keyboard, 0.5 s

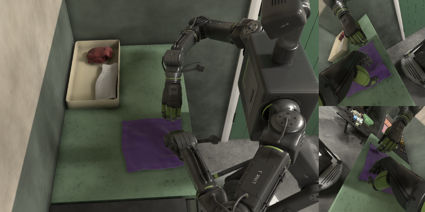R 66 1051 924, -1 100 1, -3 1 -100, 15, tips 16 40 120, 21 67 124, 4 72 124, -12 75 121, -28 77 109. L 75 1050 735, 0 100 0, 16 0 -99, 43, tips 15 -21 124, 21 -82 125, 4 -77 125, -12 -75 121, -27 -77 109. Base. Camera 1959, 0 74 68, 100 0 0

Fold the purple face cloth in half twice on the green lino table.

R> a19 r17 w1 e15 z25 L> a19 r16 s3 q15 x3 thumb -1 12 2 index 0 1 0 middle 0 3 0
